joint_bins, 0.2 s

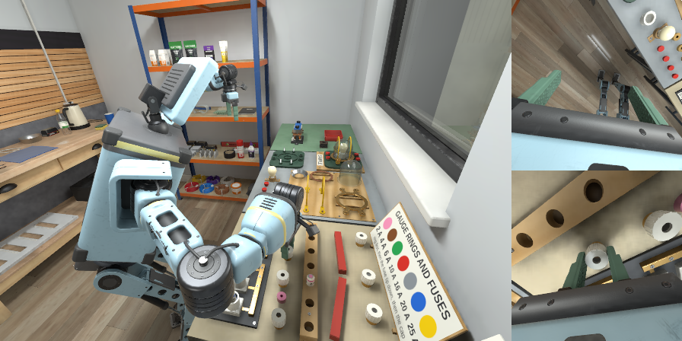R joints 103 78 -75 116 -93 91 -90, 426 -407 885, 0 0 -100, -79 -61 0, 33. L joints 160 47 -102 93 -61 106 -133, 479 282 1157, 0 0 -100, 0 -100 0, 110. Torso joints 377. Base. Camera 164 -874 1461, 30 83 -47, 93 -37 -6

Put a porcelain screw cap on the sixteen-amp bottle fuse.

132 128 132 130 132 135 126 0 128 128 128 128 128 128 128 255 128 128 128 128
